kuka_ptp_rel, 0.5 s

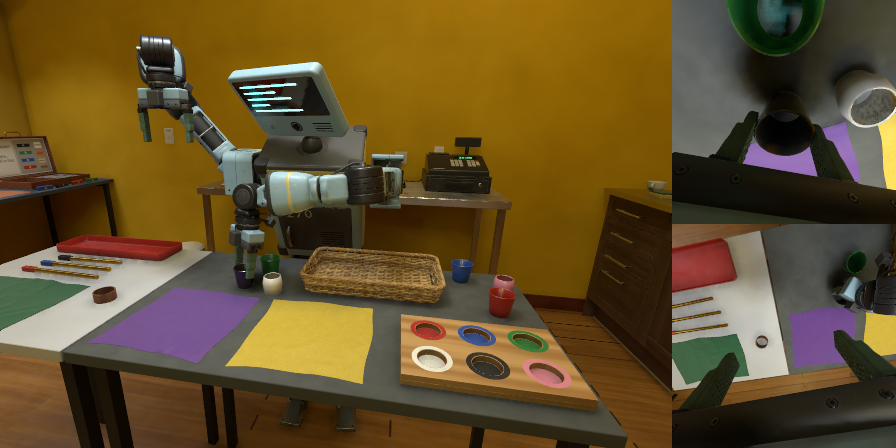R joints 29 137 32 97 142 -104 29, 374 -339 406, 0 0 -100, 0 100 0, 110. L joints 128 -6 -97 94 -91 77 -121, 406 -140 52, 12 -10 -99, 66 75 0, 58. Torso joints 351. Base. Camera 1232 221 435, -95 -12 -27, -13 99 1

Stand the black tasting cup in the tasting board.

R: PTP_REL {A1 -0.08, A2 0.07, A3 0.02, A4 -0.05, A5 0.02, A6 0.03, A7 0.00}
L: PTP_REL {A1 5.78, A2 7.29, A3 5.78, A4 3.18, A5 5.87, A6 6.02, A7 2.57}
L: GRIP(50.6)
